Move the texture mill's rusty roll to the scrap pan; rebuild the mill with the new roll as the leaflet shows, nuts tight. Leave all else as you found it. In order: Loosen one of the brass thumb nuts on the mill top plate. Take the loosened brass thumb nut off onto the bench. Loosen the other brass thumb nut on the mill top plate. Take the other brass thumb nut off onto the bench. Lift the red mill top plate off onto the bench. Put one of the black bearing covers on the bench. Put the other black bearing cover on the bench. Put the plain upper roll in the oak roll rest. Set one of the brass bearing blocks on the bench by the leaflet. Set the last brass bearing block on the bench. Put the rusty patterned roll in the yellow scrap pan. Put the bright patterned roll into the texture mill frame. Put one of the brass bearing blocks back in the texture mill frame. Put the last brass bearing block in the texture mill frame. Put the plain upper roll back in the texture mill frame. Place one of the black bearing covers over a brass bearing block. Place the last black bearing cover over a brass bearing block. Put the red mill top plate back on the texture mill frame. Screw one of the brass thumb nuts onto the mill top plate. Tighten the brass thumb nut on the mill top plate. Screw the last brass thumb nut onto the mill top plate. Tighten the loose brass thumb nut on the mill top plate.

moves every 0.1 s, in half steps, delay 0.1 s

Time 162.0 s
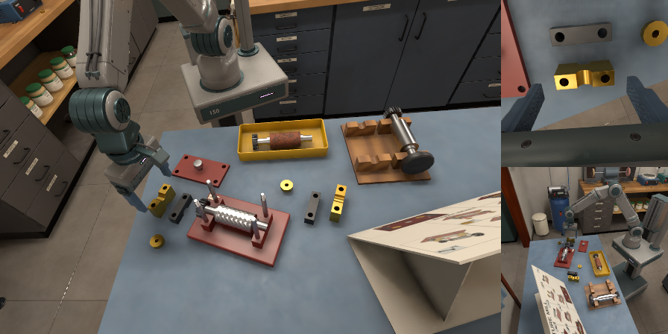C550 R432621337499600500463500407090e441523415

R500550500
R500558500
R499542499
R499524501
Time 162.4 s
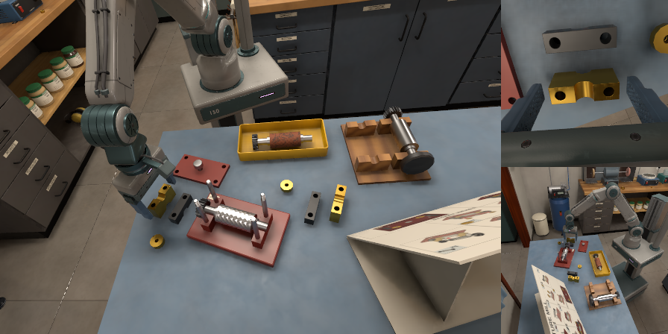C550 R432631336499600500463500407090e441526411

hold
hold
hold
R500500500499500499475
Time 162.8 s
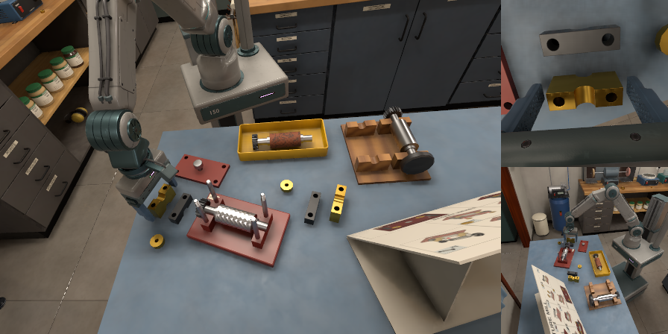C550 R432632337499600500463500407090e440526410

hold
hold
hold
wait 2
R504474499500500500490
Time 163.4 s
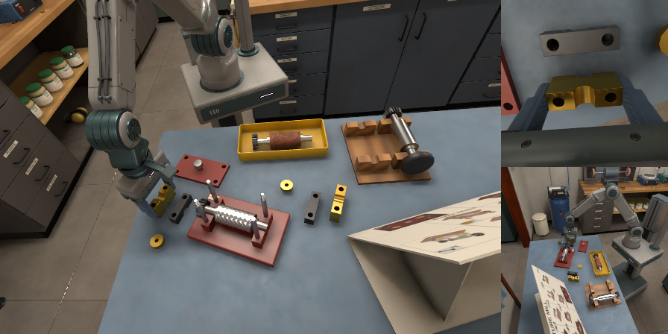C550 R432632337500600500463500407072e440526411

R510448496
R528424488
R545418483
R561418475
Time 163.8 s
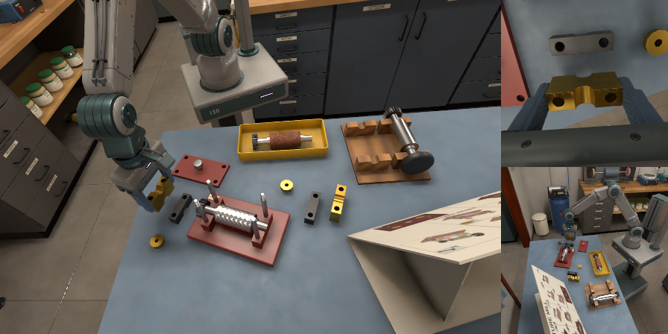C550 R437620335500600500463500407072e443523414

R569422472
R573426471
R575428469
R575432469
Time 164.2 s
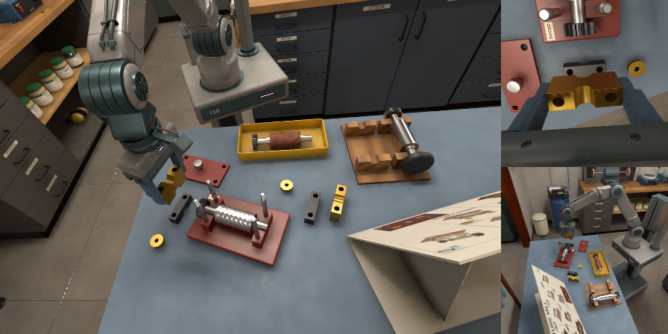C550 R451605329500600500463500407071e449522414

R573442471
R561468475
R545494483
R523504491
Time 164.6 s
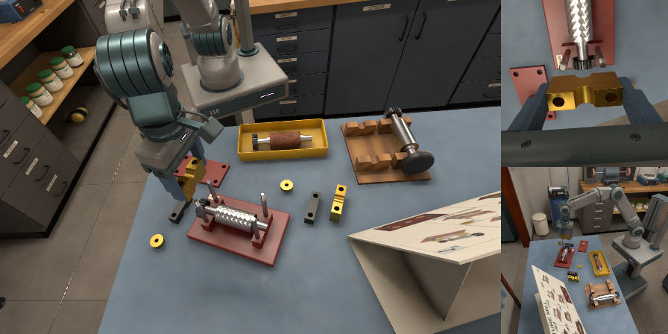C550 R464598324500600500463500407071e454524410

R508502497
hold
hold
R500500500
R500504503
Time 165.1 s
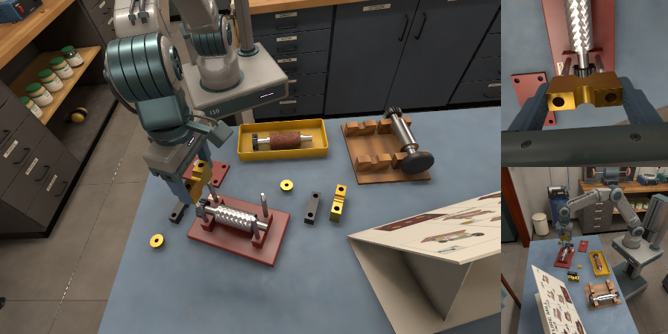C550 R465598323500600500463500407071e455525410

R500508503
R500508503
R501508501
R500508500
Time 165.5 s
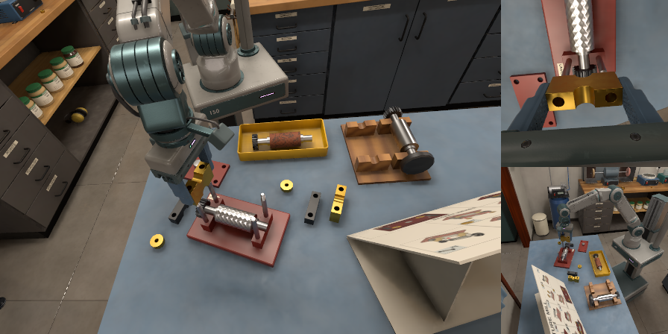C550 R465600324500600500463500407071e455525410

R500510500
R499510501
R499508501
R500508500
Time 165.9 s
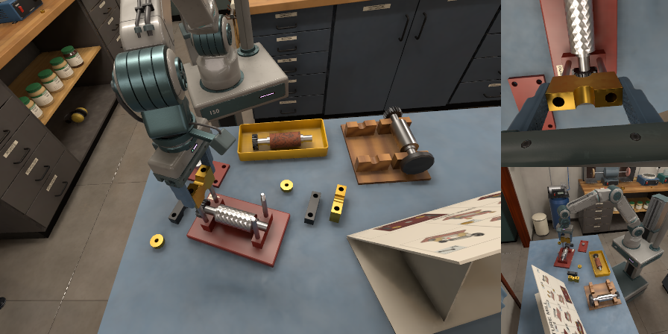C550 R465603324500600500463500407071e455525409

R500506500
hold
hold
hold
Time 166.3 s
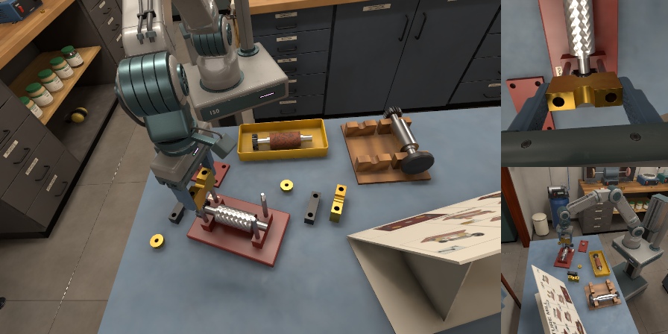C550 R465604324500600500463500407071e455525409

R499518501
R499540501
R499556501
R499554501
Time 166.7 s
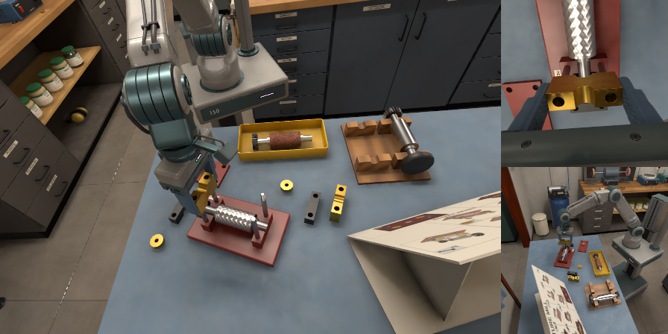C550 R465611324500600500463500407072e454527408

R499548501
R499540501
R499528501
R499520501
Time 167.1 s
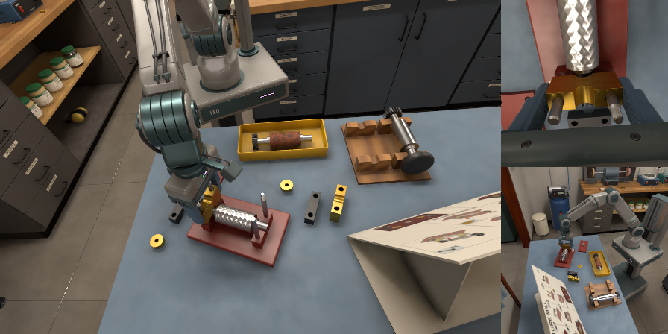C550 R465620324500600500463500407071e454529405

hold
hold
R500498500
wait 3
R500500500500500500519
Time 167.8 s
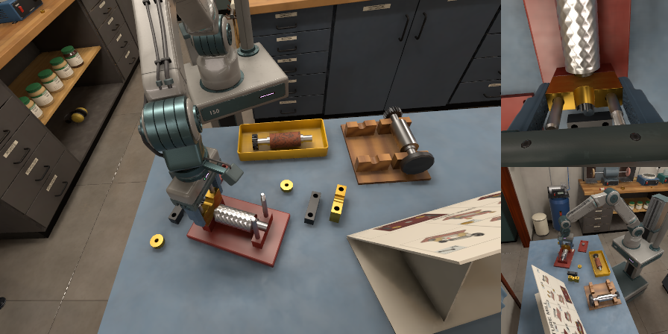C550 R465621324500600500463500407071e454529405

hold
hold
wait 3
R499478501
R499454501
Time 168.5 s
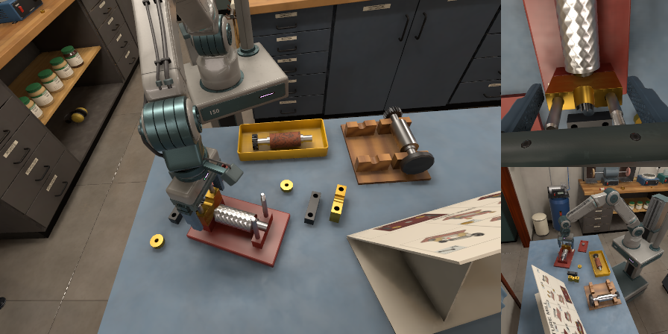C550 R465621324500600500463500407090e454529405

R503430503
R513424501
R538422501
R565432502
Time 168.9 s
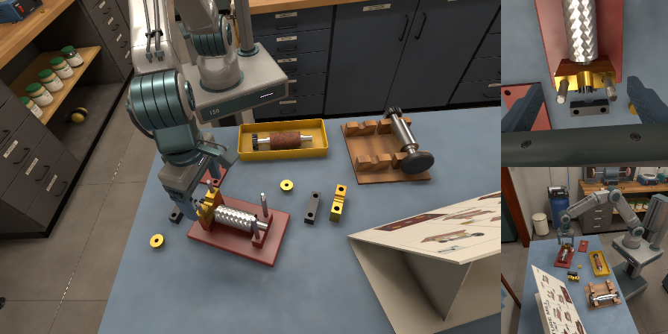C550 R466607324500600500463500407090e456525409

R589454503
R605478504
R613498504
R617504506
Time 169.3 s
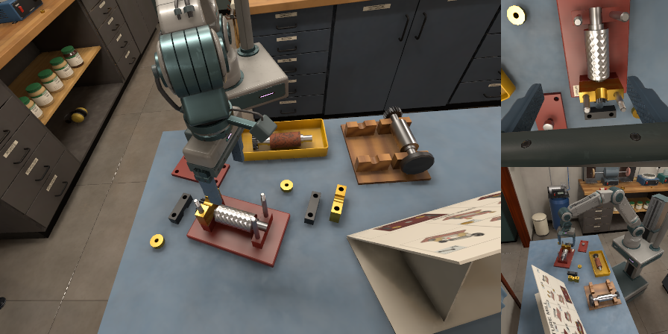C550 R485599325500600500463500407090e464526409

R617508506
R616508504
R613510504
R610514504
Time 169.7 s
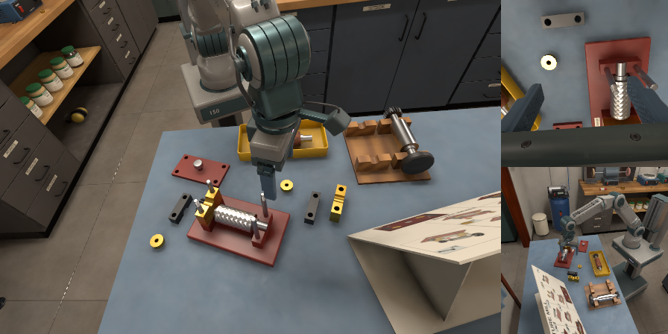C550 R508600326500600500463500407090e475531405

R602530504
R589546506
R567564503
R545574502499498499500
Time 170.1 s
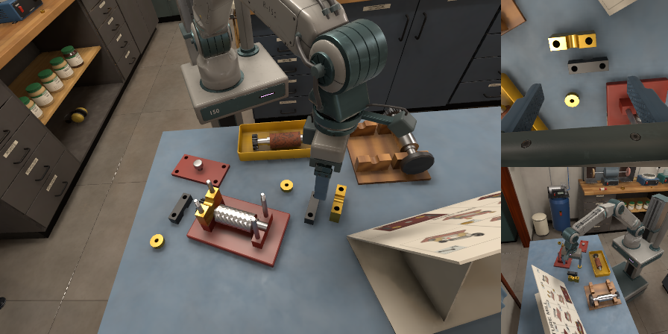C550 R528607327499600500463500407090e485538402

R525574500
R513562501
R504536501
R500514500
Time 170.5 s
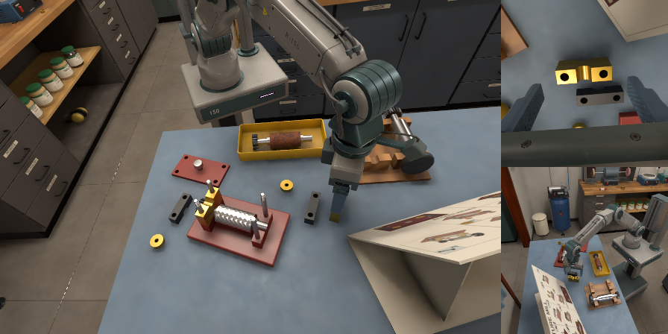C550 R533621327500600500464500407090e487542399

hold
hold
R500526500500502500500
R499548499
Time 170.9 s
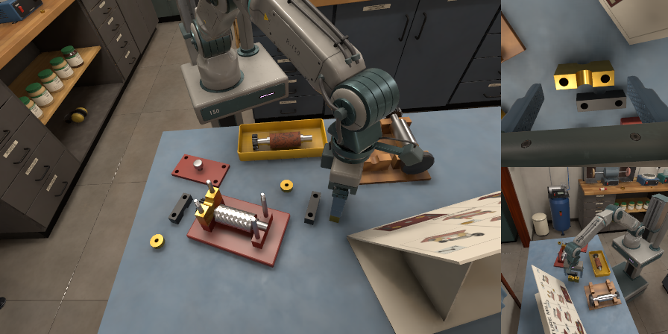C550 R533623327500600500463500407090e487542399

R499556499
R499542499
R500524500
hold
